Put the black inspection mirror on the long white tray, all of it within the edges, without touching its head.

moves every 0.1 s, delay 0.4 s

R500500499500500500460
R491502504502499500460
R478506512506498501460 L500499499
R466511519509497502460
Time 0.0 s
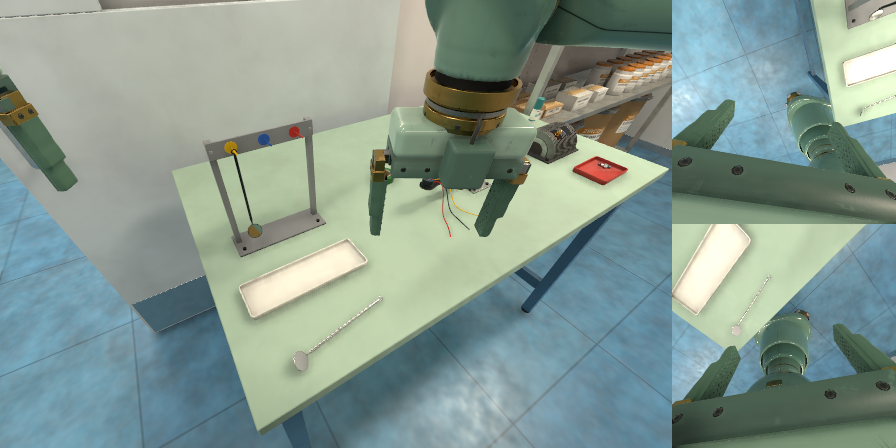C543 R525556311500600500600500497110e594507288 L412544317500600501600500498110e386484249

R458514523512496502460
R454514525514495503500
R454514526514495503500
R454514527515495503500
R453514527517494504500
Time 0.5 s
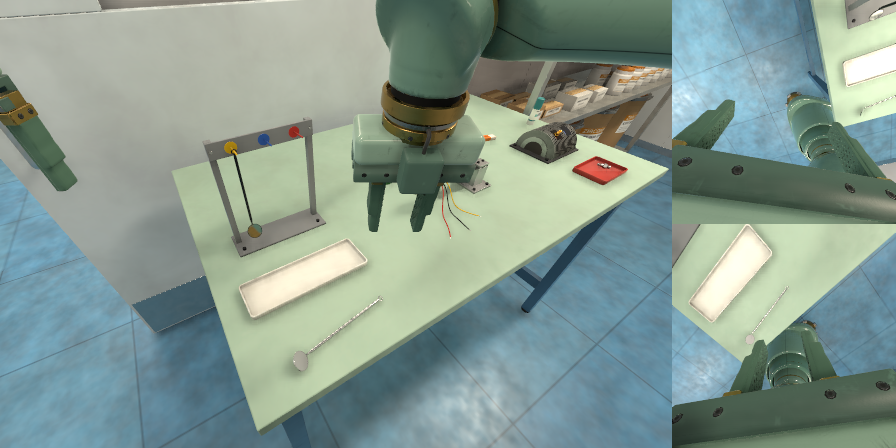C543 R512560319498599512600502502030e583508294 L412544317500600501600500498110e386484249

R455513527517494504500
R457512526517494504500
R460511525518494504500
R464511523519494504500
R468509522519493504500e481516503
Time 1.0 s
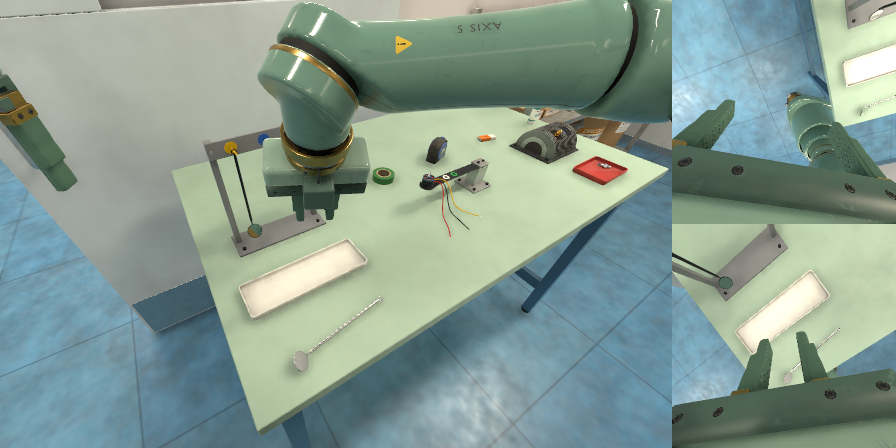C543 R487569334491592538599505513030e563513300 L412544317500600501600500498110e386484249

R471508520518493504500e483518503
R475507519518494504500
R479505517518494504500
R483505515516494503500e489505499
R487505514513495503500e489504499
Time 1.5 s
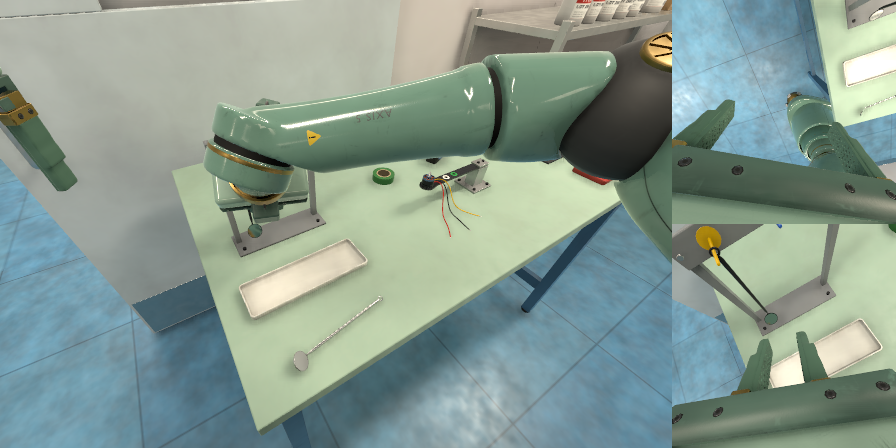C543 R468574347480574564597504526030e549521302 L412544317500600501600500498110e386484249

R491504510509497502500e493504499
Re497503500
hold
R501499500
R501499500501500500490
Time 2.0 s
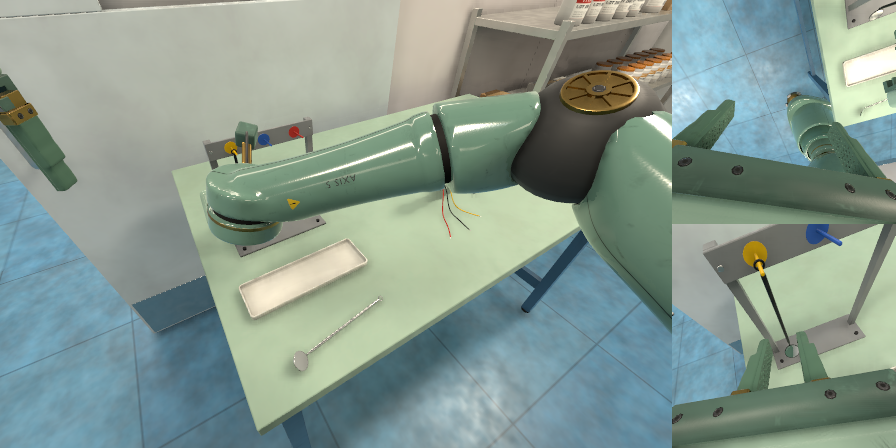C543 R459578355471554579594501535030e543525301 L412544317500600501600500498110e386484249

R499502505
R496506512
R495509514
R495508513500500501500
R496507510
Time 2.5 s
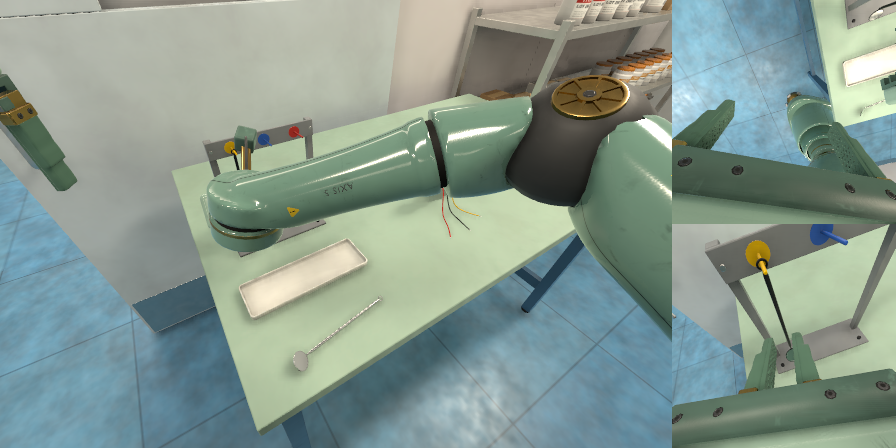C543 R459578356471553579594500535020e543526301 L412544317500600501600500498110e386484249

R497504508
R498503505
R499502502
R499500501
hold
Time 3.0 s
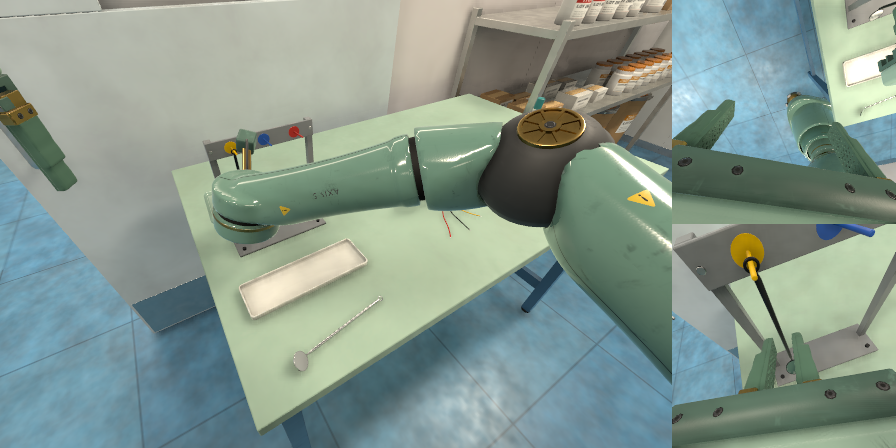C543 R457582363470553579594501534020e540531301 L412544317500600501600500498110e386484249

hold
R500500499500500500480
hold
hold
hold
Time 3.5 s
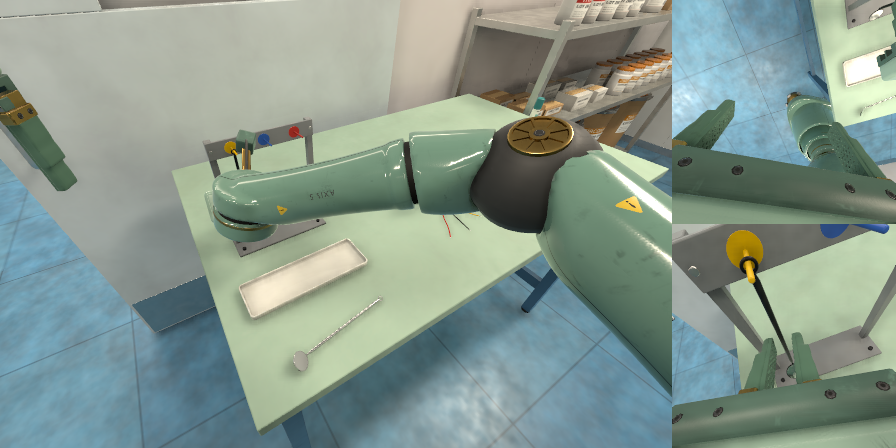C543 R456583364470553579594501535020e539532301 L412544317500600501600500498110e386484249

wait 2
R502498498
R503497496
R504496493
R506497490
R508497488
R509497486e507488500
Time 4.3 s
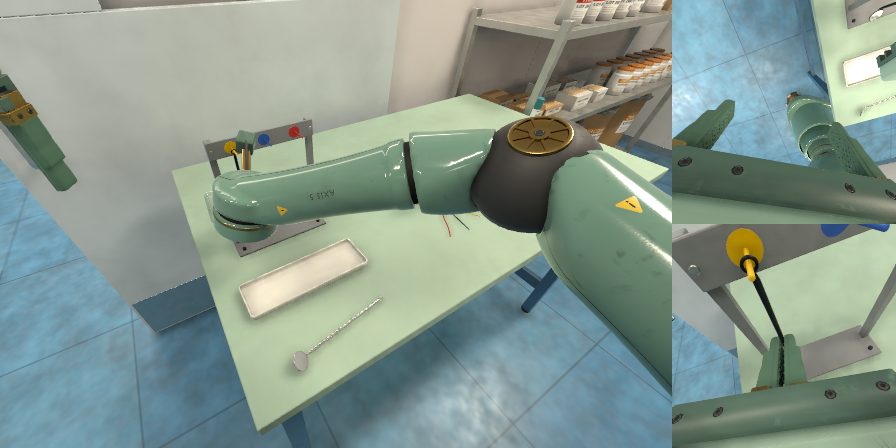C543 R457583363470553579594501535004e540531301 L412544317500600501600500498110e386484249

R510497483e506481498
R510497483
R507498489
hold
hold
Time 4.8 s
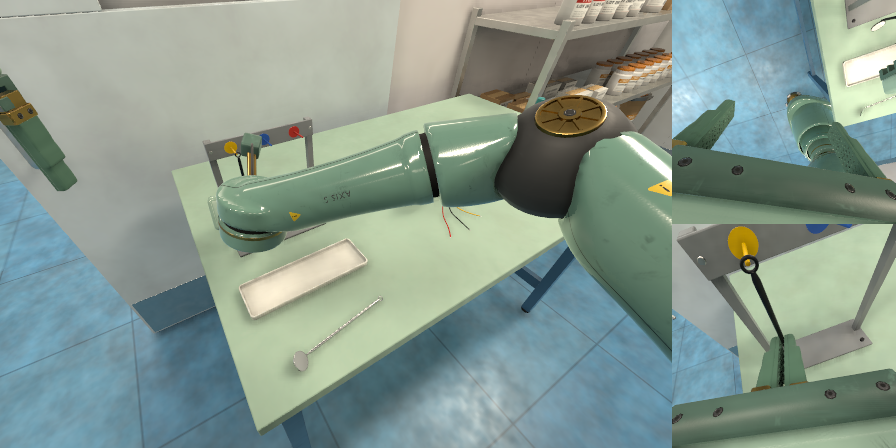C543 R460581357470553579594501535004e544525301 L412544317500600501600500498110e386484249

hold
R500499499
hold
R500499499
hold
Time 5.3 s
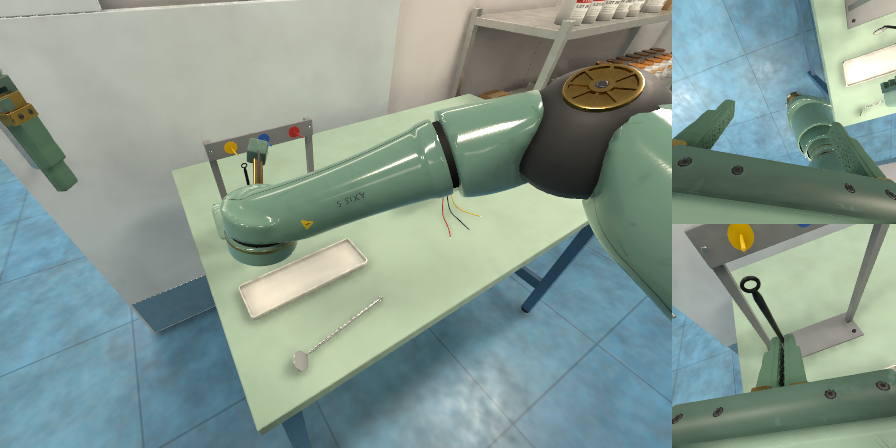C543 R463581354470553579594501534004e545523301 L412544317500600501600500498110e386484249

R500499499
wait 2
R503500496494503502500
R505501494487507504500
R506502493485509505500
R506503494485509505500
R506503494485509505500
R507503494485508505500
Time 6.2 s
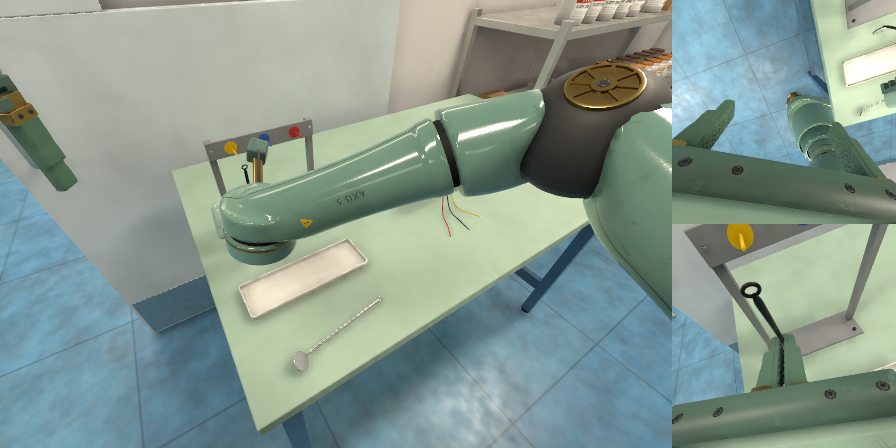C543 R463581352472558577595505531004e546523301 L412544317500600501600500498110e386484249

R508503495485509505500
R508503495485509505500
R508503495485508505500
R509504495485508505500
R509504496485509505500
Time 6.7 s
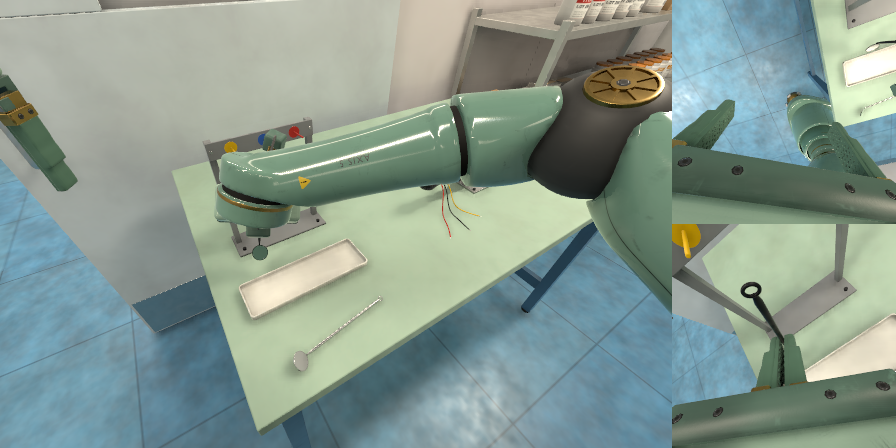C543 R467583349477575562597521511004e549524302 L412544317500600501600500498110e386484249

R508504496485509505500
R509505496485509505500
R509505496485508506500
R509505496485508505500
R509505497485509505500
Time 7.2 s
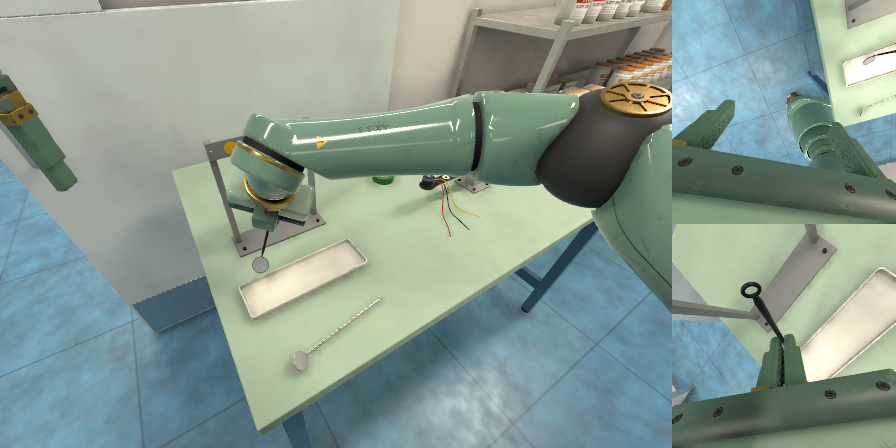C543 R471585347477588542594530487004e553528303 L412544317500600501600500498110e386484249

R508505497485509505500
R508506497485509505500
R508506497485508505500
R508506497485508505500
R507507497485509505500
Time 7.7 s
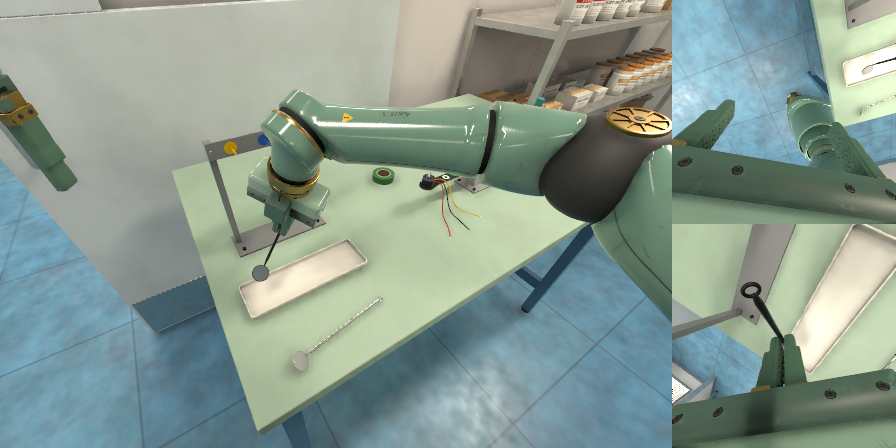C543 R476588345473594519587533463004e557534304 L412544317500600501600500498110e386484249

R507507497486509505500
R507507497486508505500
R506508498485508505500
R505509498485509505500
R504509498486509505500
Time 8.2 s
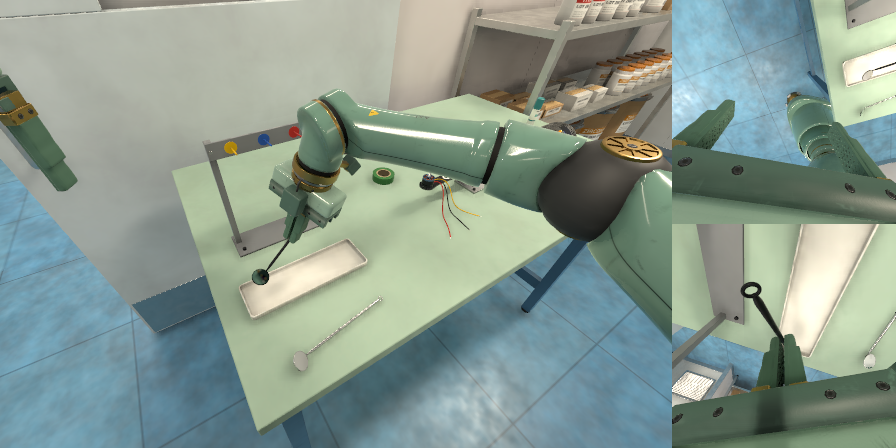C543 R480592343465594497576527440004e560540304 L412544317500600501600500498110e386484249

R504509498485508505500
R504509498485508505500
R503510498485509505500
R502511498486508505500
R502514499491505504500
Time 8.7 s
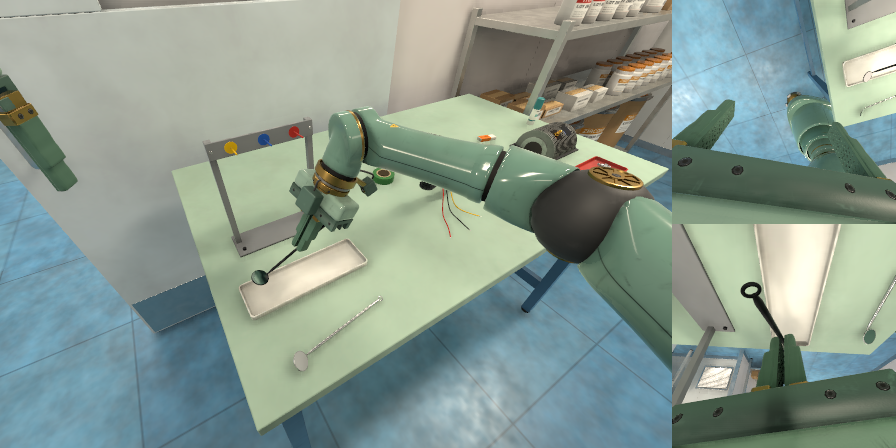C543 R483597342454586478562514423004e560548304 L412544317500600501600500498110e386484249

R502516499
R501510499
R500503500
hold
hold
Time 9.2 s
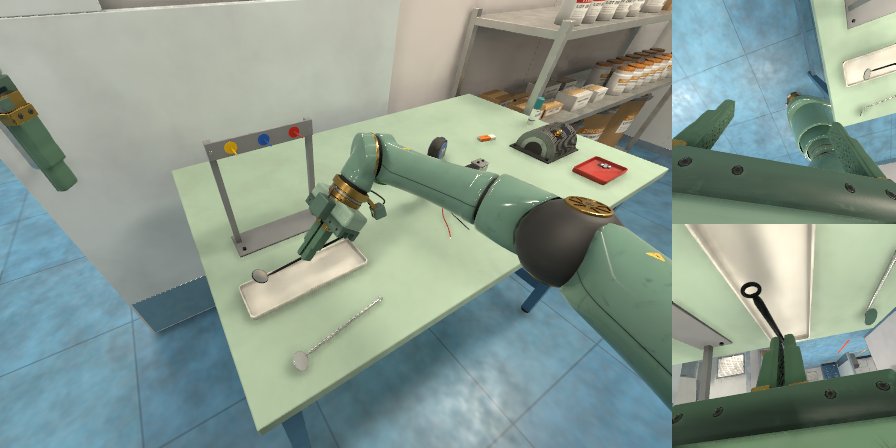C543 R485604342443575466551500414004e559555303 L412544317500600501600500498110e386484249

R500506498
R500513498
R500514499
R500511499
R500509499
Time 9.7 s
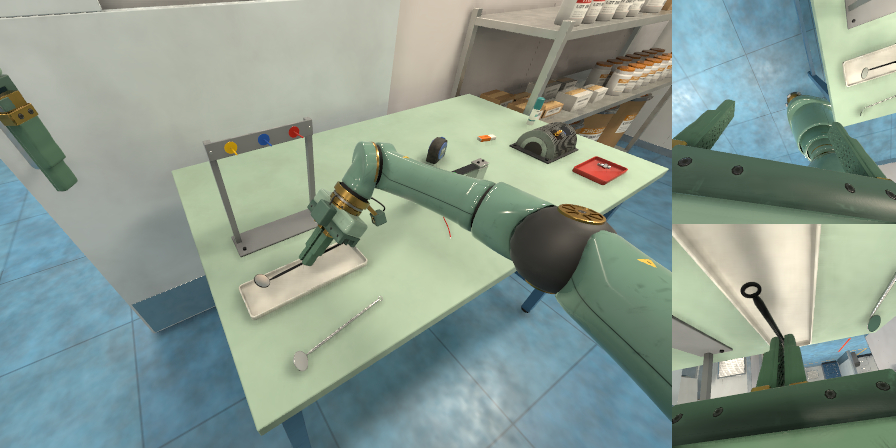C543 R485606342443575466552501414004e558556302 L412544317500600501600500498110e386484249

R500507499
R500505500
hold
hold
hold
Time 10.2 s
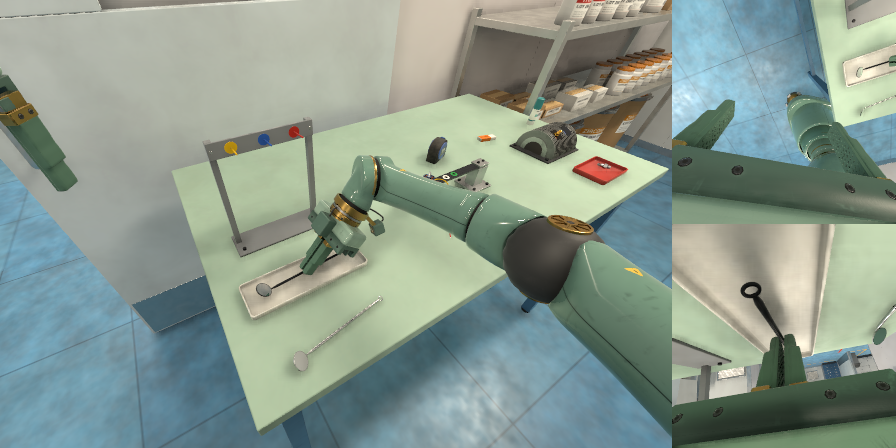C543 R484613341443575466552500414004e557559302 L412544317500600501600500498110e386484249

R500500500500500500516
hold
hold
R501499499
R501491498
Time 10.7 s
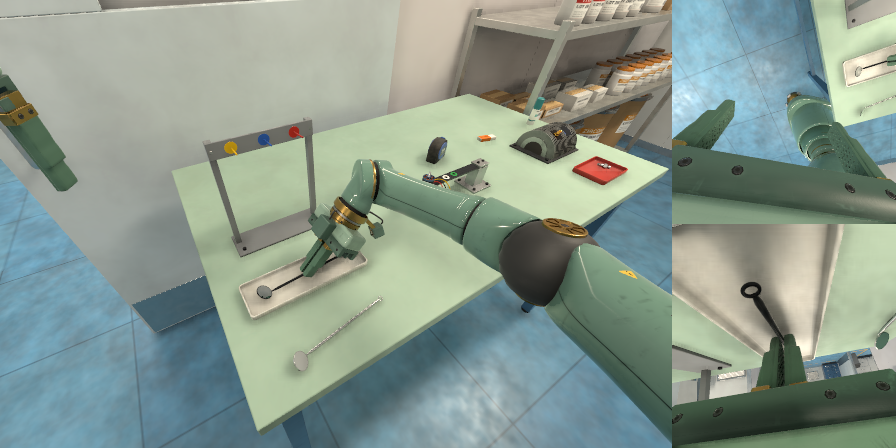C543 R484614342443575466551500414004e556560301 L412544317500600501600500498110e386484249

R501476498
R503463496500501500540
R505456491
R508458487
R509463485
